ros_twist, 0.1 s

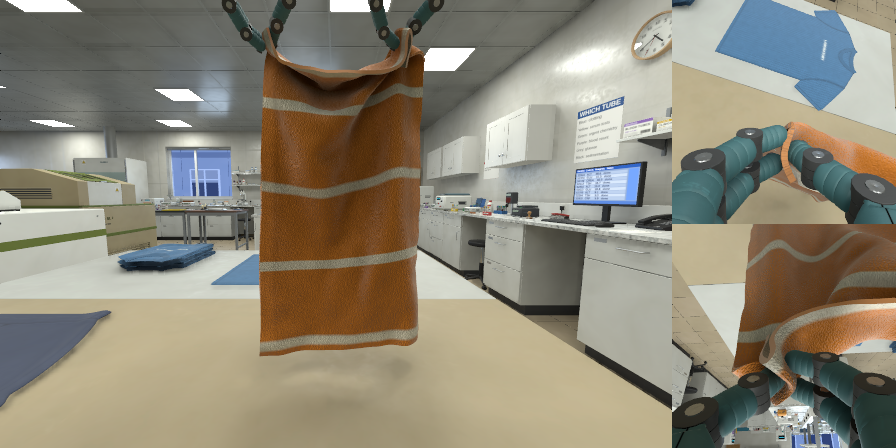R 602 -92 728, 67 0 -74, 0 100 0, 0, tips 0 -7 145, 12 8 145, -12 10 147. L 600 103 728, 68 0 -74, 20 -96 18, 0, tips 0 10 147, 12 -6 148, -12 -8 148. Base. Head 0 6. Camera 200 0 498, 100 0 -10, 0 -100 0

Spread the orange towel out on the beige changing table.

right_twist: {linear: {x: 0.000, y: 0.000, z: 0.000}, angular: {x: 0.00, y: 0.00, z: 0.00}}
right_gripper: {position: 0.000}
right_thumb: {thumb_x: 0.000, thumb_y: 0.000, thumb_z: 0.000}
right_index: {index_x: 0.000, index_y: 0.000, index_z: 0.000}
right_middle: {middle_x: 0.000, middle_y: 0.000, middle_z: 0.000}
left_twist: {linear: {x: 0.000, y: 0.000, z: 0.000}, angular: {x: 0.00, y: 0.00, z: 0.00}}
left_gripper: {position: 0.000}
left_thumb: {thumb_x: 0.000, thumb_y: 0.000, thumb_z: 0.000}
left_index: {index_x: 0.000, index_y: 0.000, index_z: 0.000}
left_middle: {middle_x: 0.000, middle_y: 0.000, middle_z: 0.000}
cmd_vel: {linear: {x: 0.000, y: 0.000}, angular: {z: 0.00}}
head: {pan: 0.00, tilt: 0.00}
